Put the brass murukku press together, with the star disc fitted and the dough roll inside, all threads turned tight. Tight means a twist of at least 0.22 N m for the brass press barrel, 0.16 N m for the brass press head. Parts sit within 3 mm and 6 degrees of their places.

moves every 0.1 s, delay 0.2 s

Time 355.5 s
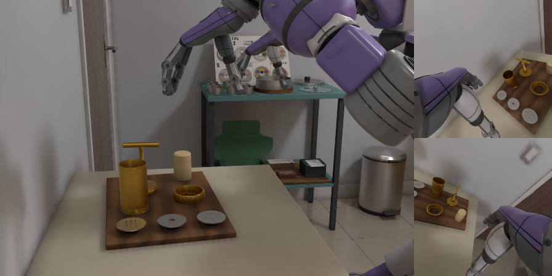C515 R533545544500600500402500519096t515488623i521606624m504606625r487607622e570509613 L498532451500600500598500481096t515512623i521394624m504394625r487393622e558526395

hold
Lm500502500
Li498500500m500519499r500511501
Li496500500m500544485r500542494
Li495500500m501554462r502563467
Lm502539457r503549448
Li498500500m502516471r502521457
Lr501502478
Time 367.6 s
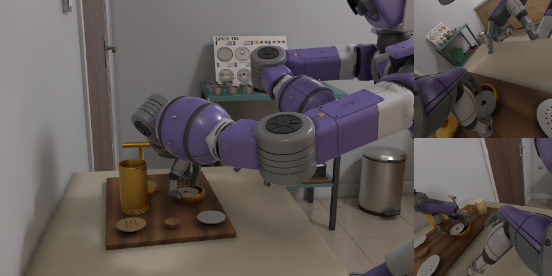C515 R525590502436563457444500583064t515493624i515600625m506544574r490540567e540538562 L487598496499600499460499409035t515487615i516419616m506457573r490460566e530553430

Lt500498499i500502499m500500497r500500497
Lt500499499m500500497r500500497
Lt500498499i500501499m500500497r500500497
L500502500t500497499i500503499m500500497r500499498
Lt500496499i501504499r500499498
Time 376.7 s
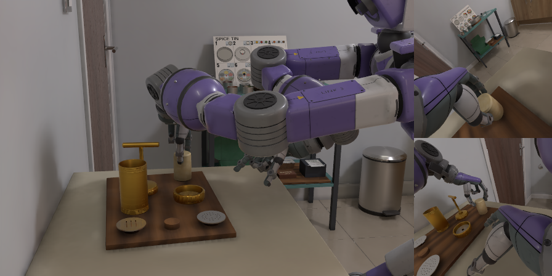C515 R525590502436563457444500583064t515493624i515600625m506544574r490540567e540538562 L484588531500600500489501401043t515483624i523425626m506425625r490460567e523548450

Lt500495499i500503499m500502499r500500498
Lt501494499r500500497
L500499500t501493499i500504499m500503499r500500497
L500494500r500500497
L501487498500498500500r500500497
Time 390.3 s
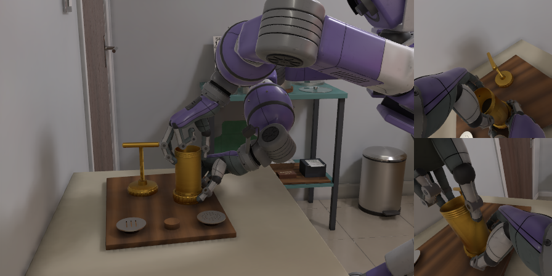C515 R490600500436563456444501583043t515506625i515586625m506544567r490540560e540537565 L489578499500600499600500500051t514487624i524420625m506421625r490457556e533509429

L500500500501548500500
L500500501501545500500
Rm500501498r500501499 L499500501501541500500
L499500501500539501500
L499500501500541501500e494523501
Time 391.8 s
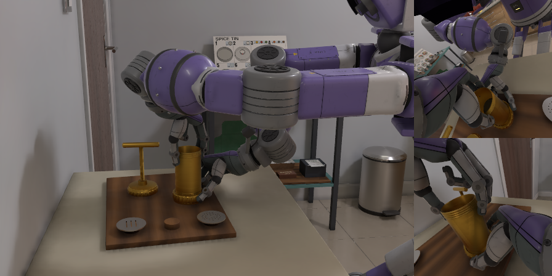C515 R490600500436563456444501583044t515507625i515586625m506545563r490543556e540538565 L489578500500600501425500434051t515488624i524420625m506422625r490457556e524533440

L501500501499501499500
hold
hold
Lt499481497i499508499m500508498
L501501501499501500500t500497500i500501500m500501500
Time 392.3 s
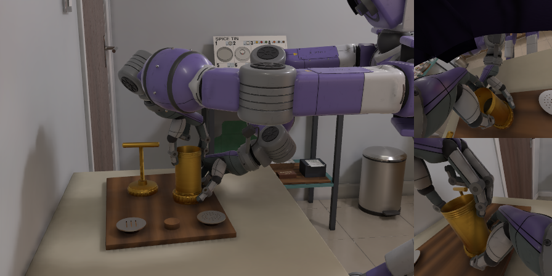C515 R490600500436563456444501583044t515507625i515586625m506545563r490543556e540538565 L489578500500600501422501437052t515488624i524420625m506422625r490457556e524533442

Lt500501500i500499500m500499500
L501500500499499500500t500501500i500498500m500498500e500496499
L501500500499491499500t499501500i500498500m500498500e503496491
L500501500499480499500t499501500i500497500m500497500
L499501500500464500500t500505500i500493500m500493500r500501503
L499501499500450500500i500495500r500501505e519498452
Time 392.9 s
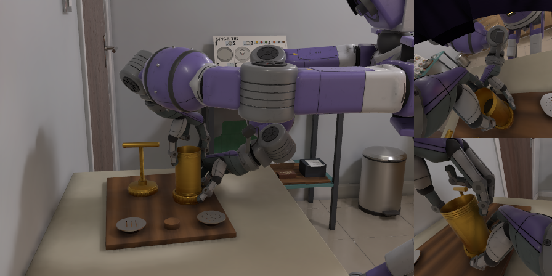C515 R490600500436563456444501583044t515506625i515586625m506545563r490543556e540538565 L489578500500600500431500428059t515492624i524418625m506419625r490457556e525532439

L499499498500445500500t500502500r500501505
L499499498500444500500t500499500r500501506e523486460
L499499499501448500500r500501505e521479469
L500500500501455500500r500501504
L500501499501458500500t500499500
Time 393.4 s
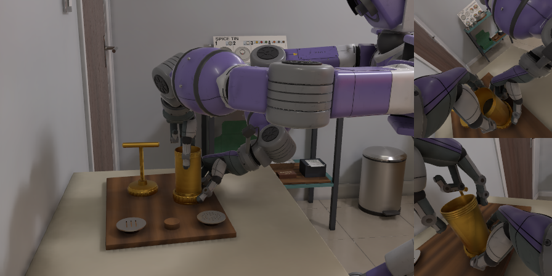C515 R490600500436563456444501583044t515506625i515586625m506545563r490543556e540537565 L488578500500600499518499402067t515495625i524413625m506413625r490459564e535526418

L500500499501458500500
L501500499500459500500e502492499
L500500500500457499500
L499499500500451500500
L499499500500448500500
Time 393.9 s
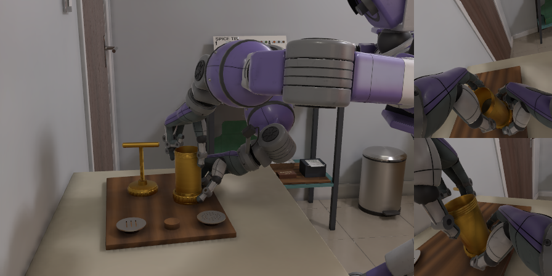C515 R490600500436563456444501583044t515506625i515586625m506545563r490543556e540538565 L488579499501600500580499441066t515494624i524413625m506413625r490460566e537521416

L499499500500445500500
L500500499499442500500e478492545
L500500499499441500500
L500500499499442500500e482496551
L501501500499442499500e487490552
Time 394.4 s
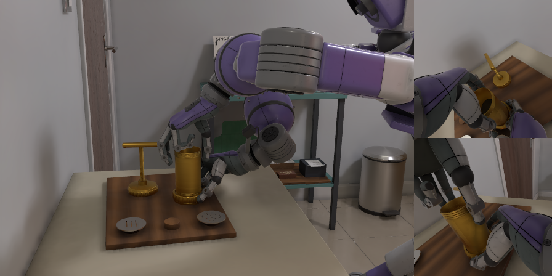C515 R490600500436563456444501583044t515506625i515585625m506545563r490543556e540538565 L488578499500600501594500535066t515494624i524413625m506413625r490460566e528518434

L502501500499441499500e493480554
L502500500499441499500e498478552
L501499500499446499500e501483546
L500499501500458500500
L500499501500471500500e499503518
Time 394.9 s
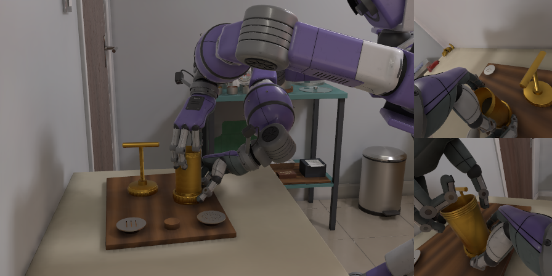C515 R490600500436563456444501583044t515506625i515585625m506545563r490543556e540538565 L489579499500600500520500598066t515494624i524413625m506413625r490460566e525510459

L500501500500486500500
hold
hold
L500500500
Lt500496500i500505500m501504500
Lt500495500m501505500
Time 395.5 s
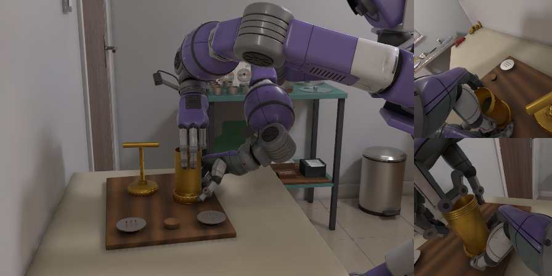C515 R490600500436563456444501583044t515506625i515585625m506545563r490543556e540538565 L489579499500600500493500600066t515494624i524413625m506413625r490460566e525511464

Li500505500m500505500
Lt500496500i500505500m500505500
L500500500500505500500t500496500i500505500m500505500
L500500500500515500500t499500500i499500500m500501500
L500500500500527500500t500491499i499504499m500504499r500500499
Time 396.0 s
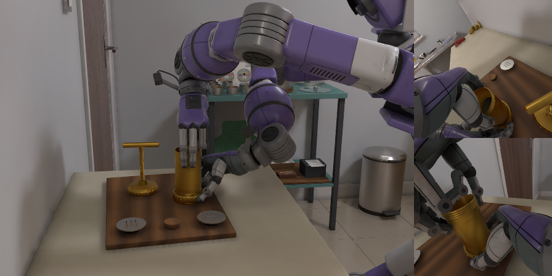C515 R490600500436563456444501583044t515506625i515585625m506545563r490543556e540538565 L489579499500600500496500600055t516490625i524420625m506420625r490460566e525511463

L499500500500541500500t501479497i499509499m500509498r500500497e505487478
L499500500500552500500t502470494i499515498m500513496
L499500500500555500500r500500497e509487463
L499500500500556500500t502470494i499517497m500515496r500500497e508500454
L499500501500557500500i499517498
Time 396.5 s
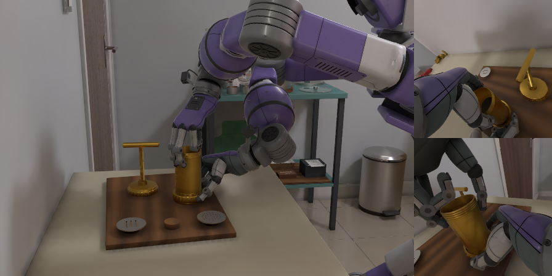C515 R490600500436563456444501583044t515506625i515586625m506545563r490543556e540538565 L489579499500600500565500576052t515487624i524420625m506421625r490460563e527505451

L499500501501557500500r500500497
L500500501501557500500e517509450
L500500502500555500500m499515497r500499497
L501500502500554500500e516520460
L501501501501550500500
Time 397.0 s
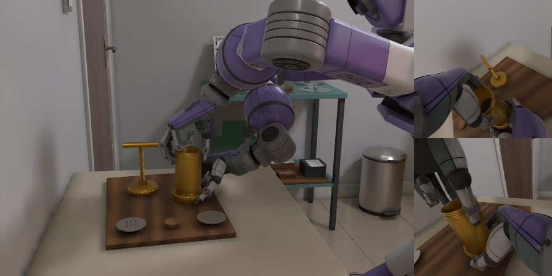C515 R490600500436563456444501583044t515507625i515586625m506545563r490543556e540538565 L488579499501600500599499484052t515488624i524421625m506421625r490459558e534510425

L500501500501545500500r500499499
L500500501501542500500
L500500501500539501500
Rt500530496 L500500501500540501500
Re500500499 L500500501500540500500e491530504
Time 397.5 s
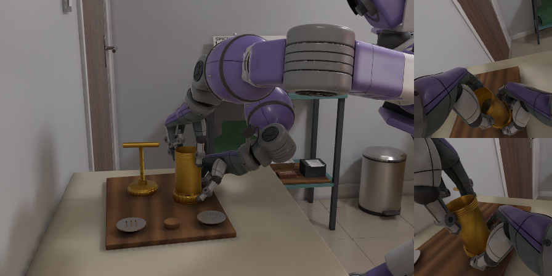C515 R490600500436563456444501583044t515506625i515586625m506545563r490543556e540538565 L489579499500600500557500418051t514488624i524421626m506421625r490458556e538518415

L501500501500543500500e488537510
L501501500500549500500
L501501501500556500500
L501501501500557500500
L502500501500551500500
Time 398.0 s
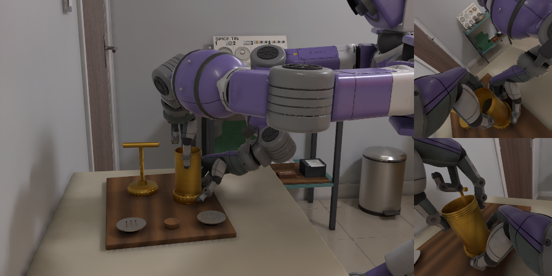C515 R490600500436563456444501583044t515506625i515586625m506545563r490543556e540538565 L489579499500600500477500403051t516488624i524421626m506422625r490458556e531532424

L502500500500542500500e485500540
L501500500499528500500
L501500501499514500500
hold
L501500500
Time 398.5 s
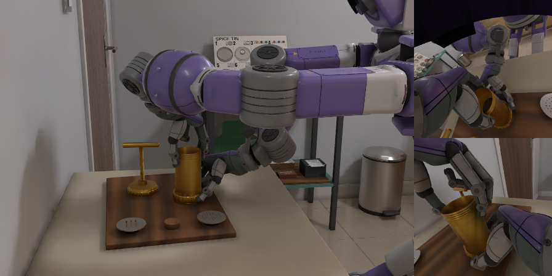C515 R490600500436563456444501583044t515506625i515586625m506545563r490543556e540537565 L489579499500600501425501434051t516488624i524421626m506422625r490458556e524533440

hold
Lt500483498i499508499m500507498
Lt500498500i500501500m500501500
Lt500501500i500499500m500499500
Lt500501500i500498500m500498500
L500500500499496500500t500501500i500498500m500498500
L500500500500487500500t500501500i500497500m500497500
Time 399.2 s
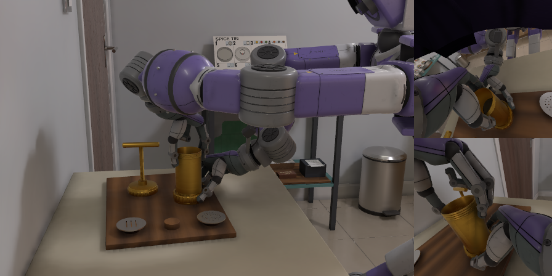C515 R490600500436563456444501583044t515506625i515586625m506545563r490543556e540537565 L489579500500600501424501435055t516491625i524420626m506421626r490458556e524533441

L500500499500474500500t500505500i500493500m500492500r500501503e509499472
L500501499500458500500t500504500m500493500r500501505
L499500500500448500500t499502500r500502506e520495455
L499500500500443500500t499499500r500501506
L499500500501446500500e521486466
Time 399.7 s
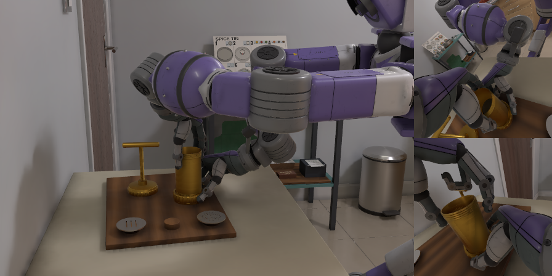C515 R490600500436563456444501583044t515506625i515586625m506545563r490543556e540537565 L489579500500600499471499404068t516496625i524413626m506413626r490459561e530532426

L500500500501450500500
L500499500501454500500t500499500r500500501
L500500500501457500500r500500501
L499500500501457500500
L499500500500456500500
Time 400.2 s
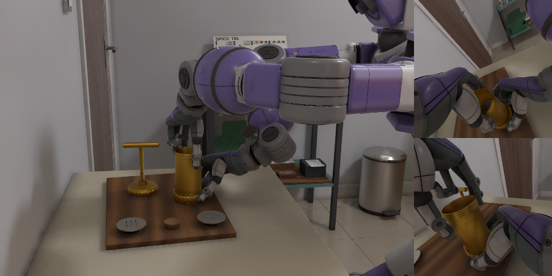C515 R490600500436563456444501583044t515506625i515586625m506545563r490543556e540537565 L489579500500600499556499417067t515494625i524412626m506412626r490460566e537525414

L499500500500452500500
L499500500500448500500
L499500499500445500500e481493533
L499500499500444500500
L499500499499443500500e479493548
